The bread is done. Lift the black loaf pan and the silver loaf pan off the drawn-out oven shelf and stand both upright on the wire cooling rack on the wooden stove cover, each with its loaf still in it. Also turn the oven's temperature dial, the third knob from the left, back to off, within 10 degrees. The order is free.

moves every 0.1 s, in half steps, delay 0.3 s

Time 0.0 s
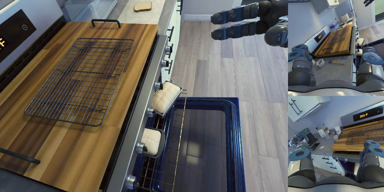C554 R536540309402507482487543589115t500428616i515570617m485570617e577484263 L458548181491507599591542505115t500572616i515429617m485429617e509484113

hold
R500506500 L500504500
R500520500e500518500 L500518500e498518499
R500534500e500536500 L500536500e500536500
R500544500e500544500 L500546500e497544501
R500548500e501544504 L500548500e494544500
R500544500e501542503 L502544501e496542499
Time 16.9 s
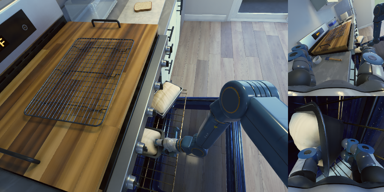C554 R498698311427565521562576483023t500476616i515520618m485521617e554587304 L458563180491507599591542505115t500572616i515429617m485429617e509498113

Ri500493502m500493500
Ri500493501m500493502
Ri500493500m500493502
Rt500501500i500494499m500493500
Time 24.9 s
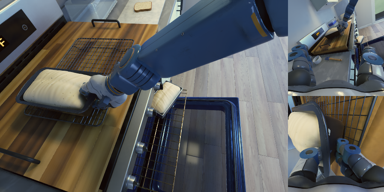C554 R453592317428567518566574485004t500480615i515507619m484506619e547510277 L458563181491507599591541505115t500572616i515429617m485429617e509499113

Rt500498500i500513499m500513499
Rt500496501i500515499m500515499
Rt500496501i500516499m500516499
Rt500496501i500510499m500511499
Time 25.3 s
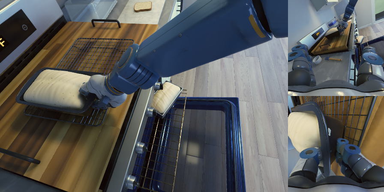C554 R453592317429568517566573485006t500480615i515509620m484508619e546510276 L458563181491507599591541505115t500572616i515429617m485429617e509499113

Rm500505500
Ri500501500m500501500
R497490501499500502500t500498501i500499500
R499476504501498504500
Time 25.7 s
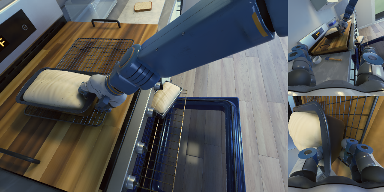C554 R452591317427567517565575485022t500477615i515522617m484522617e547511277 L459563181491507599591542505115t500572616i515429617m485429617e509499113

R508466500
R523460494500500500500
R548462488t500498501
R572472485t500500501
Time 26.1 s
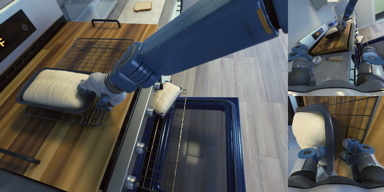C554 R453588317426565517563576486023t500477615i515522617m484522617e549509276 L458563181491507599591541505115t500572616i515429617m485429617e509499113

R589490490t500501500
R597508497
R587534517499500497500
R570560537
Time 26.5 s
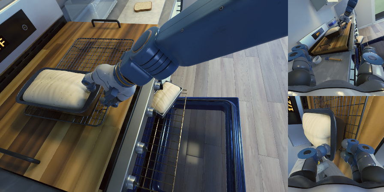C554 R465581314426565517564576485024t500475617i515521617m484522617e559501268 L458563181491507599591541505115t500572616i515429617m485429617e509499113

R561578546
R558580549500502500500
R565572541501502498500
R576566532
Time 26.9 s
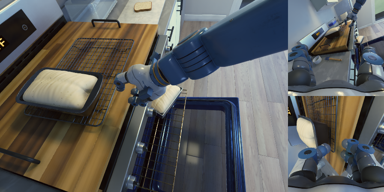C554 R483590319427566517564575485023t500476616i515521617m484522617e564504272 L458563180491507599591541505115t500572616i515429617m485429617e509499113

R582562527
R584562526500502500500
R578568526500504500500
R568576530501508498500
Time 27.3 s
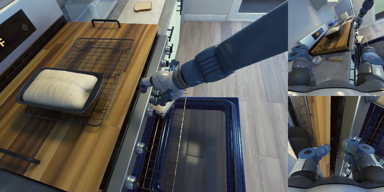C554 R498606328427567518565575485023t500476616i515521617m484522617e567511280 L458563181491507599591541505115t500572616i515429617m485429617e509499113

R556582534499510497500
R548586536498512499500
R541588538500514500500
R538590539501516498500
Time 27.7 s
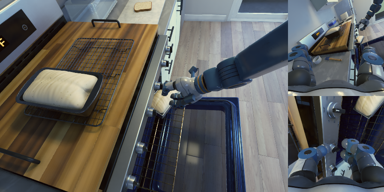C554 R514623334429567521564574482023t500476616i515521617m484522617e571521289 L458563181491507599591541505115t500572616i515429617m485429617e509499113

R537592541501518498500
R538592539500520500500
R541590538500520500500e521584527
R543588536501520498500
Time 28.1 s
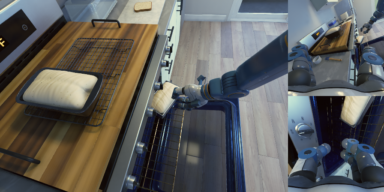C554 R523643343432567528562574475023t500476616i515521617m484522617e574538299 L458563181491507599591541505115t500572616i515429617m485429617e509499113

R541586536501520498500
R532582537500520500500
R515572538500516500500
R497560537500512500500
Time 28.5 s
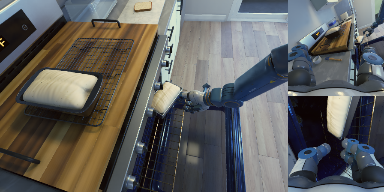C554 R533663351437568538558574465023t500476616i515521617m484522617e578557304 L458563181491507599591542505115t500572616i515429617m485429617e509498113

R485544529500508500500
R481530521
R485516514501502498500
hold
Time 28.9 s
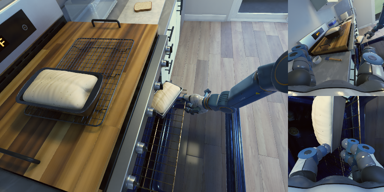C554 R535679359441568544554574459023t500476616i515521617m484522617e576572305 L458563181491507599591541505115t500572616i515429617m485429617e509499113

hold
hold
hold
R489508509
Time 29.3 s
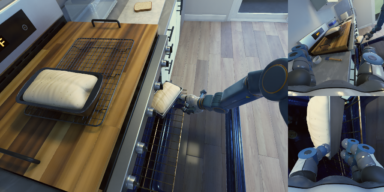C554 R532682361442568545554573459023t500476616i515521617m484522617e574575306 L458563181491507599591541505115t500572616i515429617m485429617e509498113

R475518519
R464526527
R461528530
R462524528
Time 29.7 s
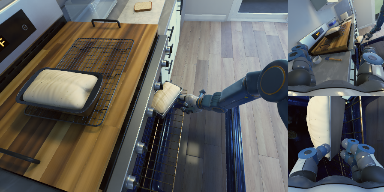C554 R530684363442568545554573459023t500476616i515521617m484522617e572578306 L458563181491507599591541505115t500572616i515429617m485429617e509499113

R467520525500502500500
R478522518
R486528510
R494532505
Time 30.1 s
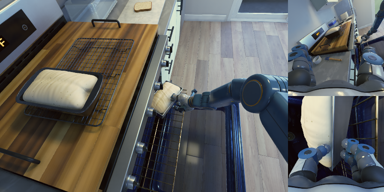C554 R522689370442568545554573458022t500477616i515521617m484522617e565587305 L458563181491507599591541505115t500572616i515429617m485429617e509498113

R500532500
R503528497
R504524493i500498500m500497500
R504520493i500495500m500495500
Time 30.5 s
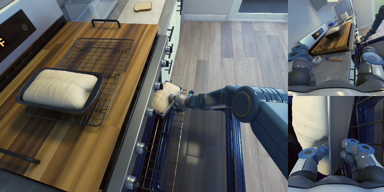C554 R521695371442567545553574459023t500477616i515521617m484522617e563595303 L458563180491507599591542505115t500572616i515429617m485429617e509498113

hold
Rt500502499i500495500m500495500
Ri500495500m500495500
Ri500494501m500494500
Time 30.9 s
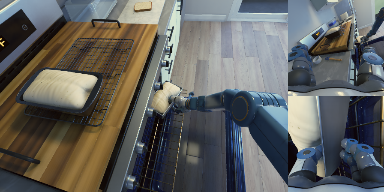C554 R521696371441567545553574459023t500473617i515518617m484518618e563598302 L458563180491507599591542505115t500572616i515429617m485429617e509499113

Rt500502500i500493503m500493503
Ri500493502m500493502
Rt500502499i500492499m500492499
Rt500502499
Ri500495498m500495498
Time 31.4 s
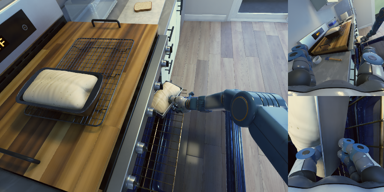C554 R521697371441567545553574459019t500472617i515514621m484514621e563598302 L458563180491507599591541505115t500572616i515429617m485429617e509499113

Rt500507498
Rt500515493i500490494m500490494
Rt500522488i500483489m500483489
R501506498t500523487i500482488m500482488
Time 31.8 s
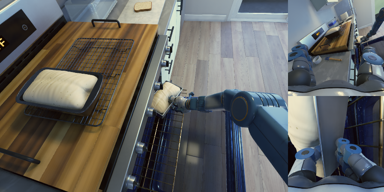C554 R521697370442567545553574459015t500471616i515508620m484508620e563598302 L458563180491507599591541505115t500572616i515429617m485429617e509499113

R501496498t500521488
R501486498t500518490
R498474499
R499458502
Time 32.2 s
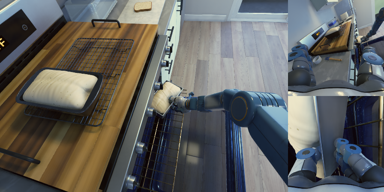C554 R521697370443569545554573458006t500477614i515506618m484506619e563597302 L458563180491507599591541505115t500572616i515429617m485429617e509499113

R501452504
R504458501
R503474499
hold
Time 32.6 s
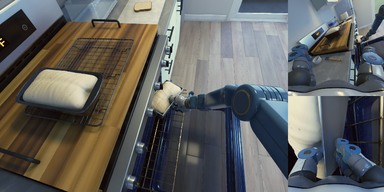C554 R521692370443570544555572457006t500478614i515506619m484506619e564589304 L458563181491507599591541505115t500572616i515429617m485429617e509498113

hold
hold
R500492500505500506500
hold
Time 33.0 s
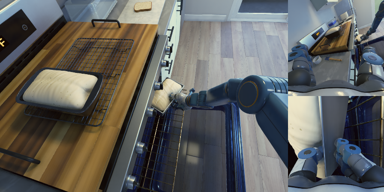C554 R521689370443570544555572457005t500478614i515506619m484506619e565586305 L458563181491507599591541505115t500572616i515429617m485429617e509499113

R510490495505498506500
R523482486
R536472478503496503500
R546460468503494503500
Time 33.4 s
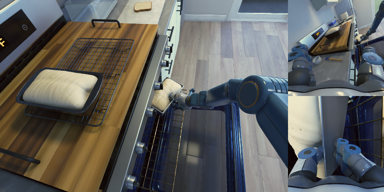C554 R521688370442569544554573458005t500478614i515506619m484506619e566586305 L458563181491507599591541505115t500572616i515429617m485429617e509499113

R550446461503490505500
R552430462501484503500
R551416464501480503500
R547406464503480505500
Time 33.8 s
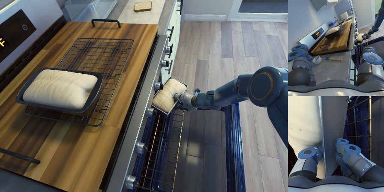C554 R529683364441569543556573460005t500478614i515506619m484506619e574575306 L458563181491507599591541505115t500572616i515429617m485429617e509499113

R539400468503478505500
R534396473501478503500
R529394475501478503500
R524392478501480503500
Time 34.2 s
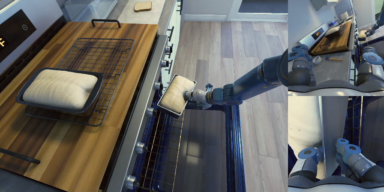C554 R540665356436569534561573469005t500479614i515506619m484506619e579555303 L458563181491507599591541505115t500572616i515429617m485429617e509499113

R516390482501482504500
R509390486501486504500
R500390487501490504500
R490388491501494504500
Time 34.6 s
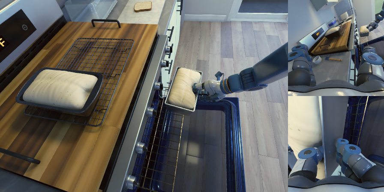C554 R546642351432569524566572478005t500479614i515506619m484506619e579536297 L458563181491507599591541505115t500572616i515429617m485429617e509499113

R478390495501498503500
R466394500501502503500
R451402504501506504500
R439410506501506504500
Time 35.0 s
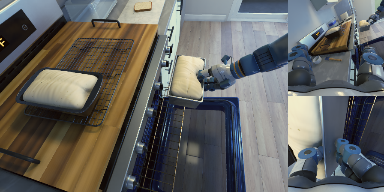C554 R544619349431570520567572482005t500479614i515506619m484506619e576520288 L458563181491507599591541505115t500572616i515429617m485429617e509499113

R430418510501506503500
R422426514
R416436516501498504500
R409444516501496504500
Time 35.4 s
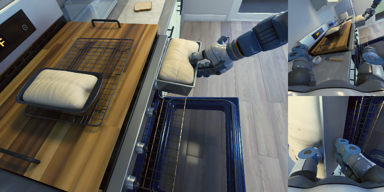C554 R532599350432570522567571480005t500479614i515506619m484506619e571509279 L458563181491507599591541505115t500572616i515429617m485429617e509499113

R406452519501494503500
R406456521501494503500
R405460523503494505500
R404462527503494505500
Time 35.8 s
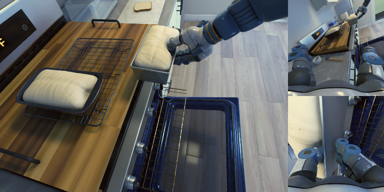C554 R513587354433571521568570480005t500479614i515506619m484506619e564509279 L458563181491507599591541505115t500572616i515429617m485429617e509498113

R403468528
R402474532503498505500
R406484532503498503500
R415498530503498503500
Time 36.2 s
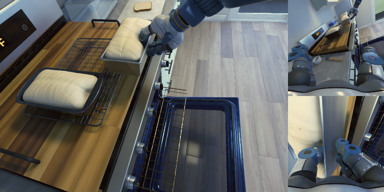C554 R491580360433572518570570483005t500479614i515506619m484506619e554516284 L458563181491507599591541505115t500572616i515429617m485429617e509498113

R433512525
R459526517
R480530511
R494524505
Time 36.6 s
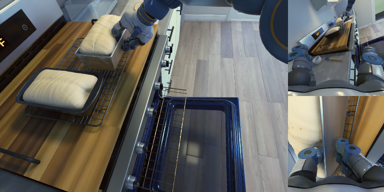C554 R470581367433573516571569484005t500479614i515506619m484506619e540529290 L458563181491507599591541505115t500572616i515429617m485429617e509498113

R501516503
R503514499
R503508499
hold
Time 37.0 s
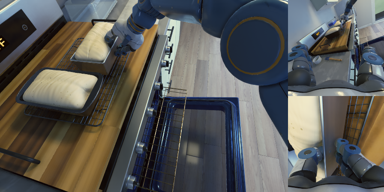C554 R466588369433572517571569485005t500479614i515506619m484506619e537534292 L458563181491507599591541505115t500572616i515429617m485429617e509498113

hold
hold
R503500499
R502502501
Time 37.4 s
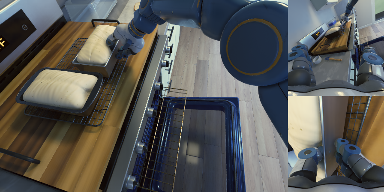C554 R466591369433572517571569485005t500479614i515506619m484506619e538535293 L458563181491507599591541505115t500572616i515429617m485429617e509498113

R502504501
R502506501
hold
hold
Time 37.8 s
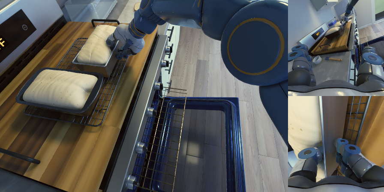C554 R466591369433572517570570485005t500478614i515506619m484506618e538535293 L458563181491507599591541505115t500572616i515429617m485429617e509498113

R502496501501500504500
hold
hold
hold
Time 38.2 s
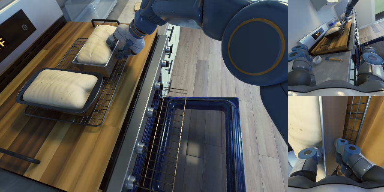C554 R466591369432571517570570485004t500478614i515506619m484505618e538534293 L458563181491507599591541505115t500572616i515429617m485429617e509499113

R503494499
hold
hold
hold
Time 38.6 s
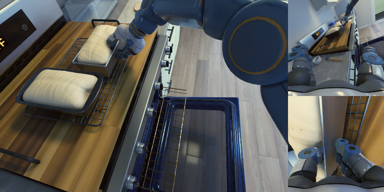C554 R466591369432571517570570485004t500478614i515506619m484505618e538534293 L458563181491507599591541505115t500572616i515429617m485429617e509499113

hold
R500498500500500500500t500515491i500485491m501486491
Rt500509496i500497497m501498497
Rt500501500i500512499m501512499
Rt500498502i500516499m501516499
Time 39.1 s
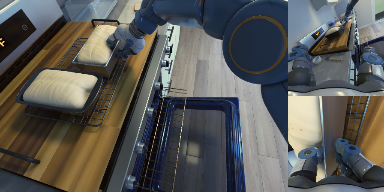C554 R466591369433572517570569485004t500478614i515506619m484505618e538534293 L458563181491507599591541505115t500572616i515429617m485429617e509498113

Ri500517498m501517498
R504504499t500498501i500513499m500513499
Ri500506500m500506500
Rm500502501
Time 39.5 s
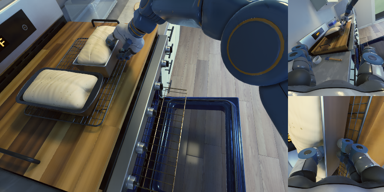C554 R466590369432572517570570485018t500476616i515517617m485517617e538534293 L458563181491507599591541505115t500572616i515429617m485429617e509498113

R500500500t500501500
R500490500499500497500
R503478499
R509466499t500501500
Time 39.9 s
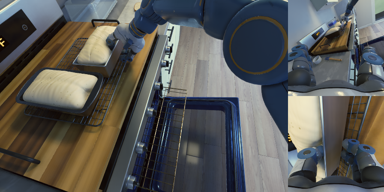C554 R466590369432571518570570485025t500475616i515523617m485523617e538534293 L458563181491507599591541505115t500572616i515429617m485429617e509499113

R529462494t500494500i500506500m500506500
R556466488t500487499i500511500m500511500
R574466483t500482499i500516500m500516500
R583458482t500482499i500519500m500519500
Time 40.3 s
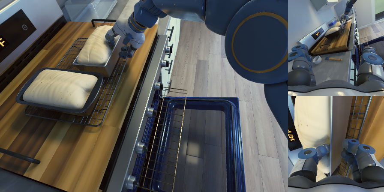C554 R469584368433572517570569485026t500475616i515523617m485523617e540530291 L458563181491507599591541505115t500572616i515429617m485429617e509499113

R581452481t500483500i500519500m500519500
R576452484i500513500
R567456485
R554464488
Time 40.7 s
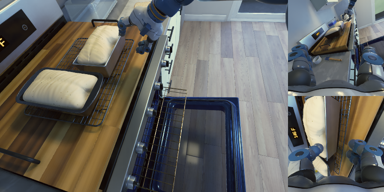C554 R486575364433572517570570485063t500456616i515541618m485541618e551517285 L458563181491507599591541505115t500572616i515429617m485429617e509499113

R542472492t500499500
R531478495
R518488495
R507494498
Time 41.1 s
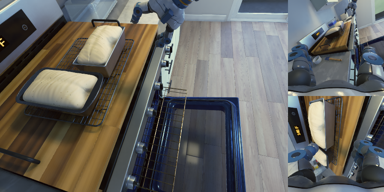C554 R499566362433572517570570485077t500449616i515548617m485549618e558511280 L458563181491507599591541505115t500572616i515429617m485429617e509499113

hold
hold
hold
hold
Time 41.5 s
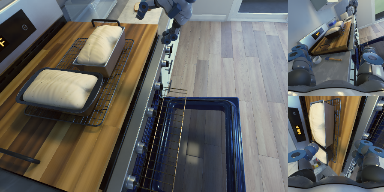C554 R501565361433572517570569484077t500449616i515549617m485549618e559510279 L458563181491507599591541505115t500572616i515429617m485429617e509499113

hold
hold
hold
hold
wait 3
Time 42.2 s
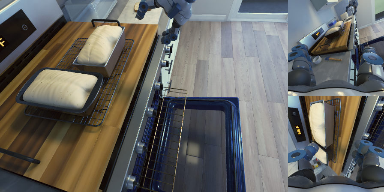C554 R501565361433572517570569484077t500449616i515549617m485549618e559510279 L458563181491507599591541505115t500572616i515429617m485429617e509499113

hold
hold
hold
hold
hold
